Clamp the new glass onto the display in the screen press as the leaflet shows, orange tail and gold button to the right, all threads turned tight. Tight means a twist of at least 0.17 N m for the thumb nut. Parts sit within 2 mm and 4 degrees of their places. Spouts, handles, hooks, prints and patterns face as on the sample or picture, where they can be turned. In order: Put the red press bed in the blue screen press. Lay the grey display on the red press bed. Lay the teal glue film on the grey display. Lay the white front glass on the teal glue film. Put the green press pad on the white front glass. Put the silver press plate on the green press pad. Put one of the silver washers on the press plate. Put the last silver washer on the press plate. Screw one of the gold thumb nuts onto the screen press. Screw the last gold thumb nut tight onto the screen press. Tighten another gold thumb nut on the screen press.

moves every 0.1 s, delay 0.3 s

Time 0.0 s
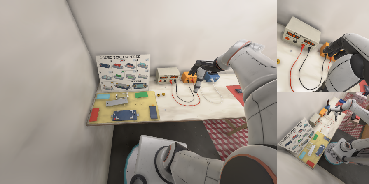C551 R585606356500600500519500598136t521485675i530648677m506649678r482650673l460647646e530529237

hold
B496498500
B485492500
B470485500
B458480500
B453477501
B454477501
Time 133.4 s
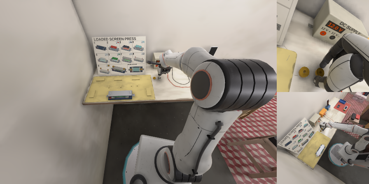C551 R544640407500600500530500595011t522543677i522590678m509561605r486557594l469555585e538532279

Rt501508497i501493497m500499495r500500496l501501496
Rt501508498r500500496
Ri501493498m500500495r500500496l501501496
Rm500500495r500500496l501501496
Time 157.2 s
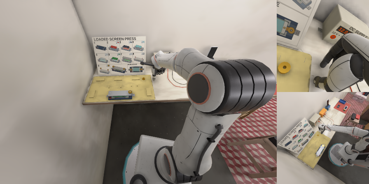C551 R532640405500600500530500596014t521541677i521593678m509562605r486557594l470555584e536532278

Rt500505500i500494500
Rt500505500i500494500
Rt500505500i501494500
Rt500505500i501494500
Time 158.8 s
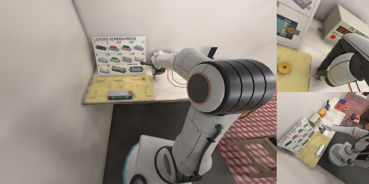C551 R532640405500600500530500596000t521555678i524572678m509562603r486557592l470555583e536532278

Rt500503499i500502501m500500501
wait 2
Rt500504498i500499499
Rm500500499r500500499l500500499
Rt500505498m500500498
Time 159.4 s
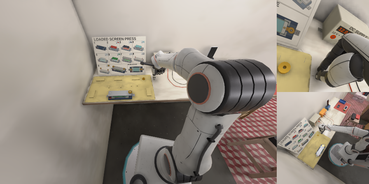C551 R532640405500600500530500596000t521556677i524574679m509562605r486557593l470555584e536532278

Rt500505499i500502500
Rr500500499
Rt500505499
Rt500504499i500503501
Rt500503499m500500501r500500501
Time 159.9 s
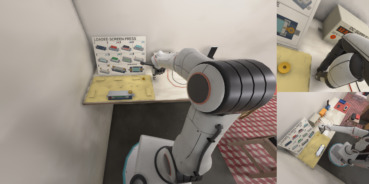C551 R532640405500600500530500596000t521555677i524572678m509562603r486557592l470555583e536532278

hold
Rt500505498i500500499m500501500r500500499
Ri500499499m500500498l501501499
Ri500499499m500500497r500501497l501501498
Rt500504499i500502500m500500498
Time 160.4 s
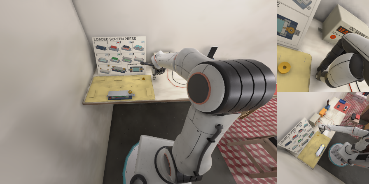C551 R532640405500600500530500596000t521556677i524574679m509562604r486557593l470555583e536532278

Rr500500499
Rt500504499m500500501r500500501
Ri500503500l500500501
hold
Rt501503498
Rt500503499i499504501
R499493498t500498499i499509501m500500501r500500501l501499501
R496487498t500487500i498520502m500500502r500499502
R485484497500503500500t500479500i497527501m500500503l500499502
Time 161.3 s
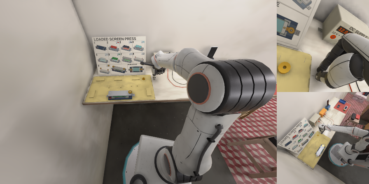C551 R532640405500600500530500596000t521555677i525572678m509562602r486558591l470556582e536532278

R474488496499506500500i498523500r500500502
R465492495500508500500i499512499l500500501
R461497494500508500500t500497500
R463498494500507500500t501500500i499500499
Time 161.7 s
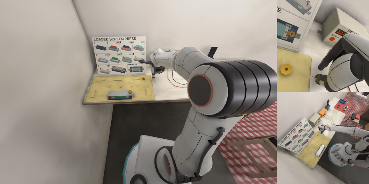C551 R529636404500600500531500595010t521543676i523588680m509562604r486557593l470555584e535531276

R470499495500506500500
R478501496t500501500
R486501497t500501500
R494500498499500501500
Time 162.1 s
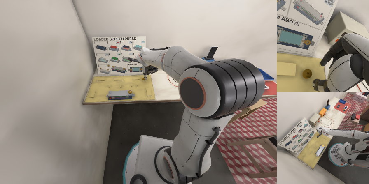C551 R513634402500600501542499591026t521533676i522600679m509562606r486557594l470555585e531532277

Rt500501500
hold
hold
R501499499
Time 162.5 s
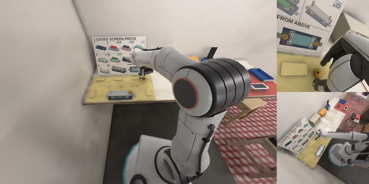C551 R506634401500600500545499589025t521534676i521599679m509562606r486557594l470555585e528533278

hold
R502500500
R505503503
R506506504
R504508501
